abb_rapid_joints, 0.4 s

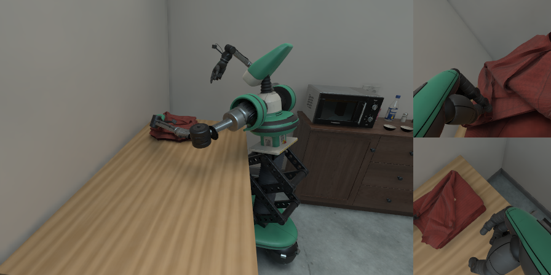R joints 128 27 -70 92 104 -96 114, 462 36 1166, -22 64 -73, 76 -36 -54, 27, tips 15 18 124, 15 76 125, 6 43 74, -10 40 66, -21 39 59. L joints 39 76 -28 86 140 -44 -71, 592 369 879, 38 -38 -84, -61 58 -54, 0, tips 11 -51 122, 22 -42 123, 6 -46 63, -10 -43 56, -22 -42 51. Torso joints 163. Base. Camera -498 1199 1434, 59 -69 -42, -75 -66 4
T_ROB_R: MoveAbsJ [128.0,27.3,-70.3,92.4,104.5,-96.4,114.1], vmax, fine, tool0;
T_ROB_R: g_MoveTo 27.2;
T_ROB_R: Set_thumb [14.8,17.7,124.1];
T_ROB_R: Set_index [15.2,76.5,125.4];
T_ROB_R: Set_middle [6.4,43.3,74.0];
T_ROB_R: Set_ring [-10.1,40.2,65.6];
T_ROB_R: Set_little [-21.3,38.7,59.4];
T_ROB_L: MoveAbsJ [39.2,76.0,-28.1,86.0,140.4,-44.5,-70.7], vmax, fine, tool0;
T_ROB_L: g_MoveTo 0.0;
T_ROB_L: Set_thumb [11.1,-51.1,121.5];
T_ROB_L: Set_index [21.7,-42.1,122.7];
T_ROB_L: Set_middle [6.0,-45.8,62.7];
T_ROB_L: Set_ring [-10.0,-42.7,55.7];
T_ROB_L: Set_little [-21.6,-41.7,50.8];
Set_torso [162.7];
Set_base [0.0,0.0,0.0];

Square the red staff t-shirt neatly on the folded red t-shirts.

T_ROB_R: Set_thumb [14.9,17.6,124.1];
T_ROB_R: Set_middle [6.3,43.3,73.8];
T_ROB_R: Set_ring [-9.7,40.1,65.3];
T_ROB_R: Set_little [-20.9,38.7,59.4];
T_ROB_L: MoveAbsJ [43.8,72.1,-29.4,81.3,136.4,-47.5,-69.6], vmax, fine, tool0;
T_ROB_L: Set_thumb [16.7,-58.2,118.9];
T_ROB_L: Set_index [19.2,-35.1,119.2];
T_ROB_L: Set_middle [6.0,-45.6,62.2];
T_ROB_L: Set_ring [-10.6,-42.3,55.9];
T_ROB_L: Set_little [-21.2,-41.1,51.1];
Set_base [0.1,0.0,0.0];
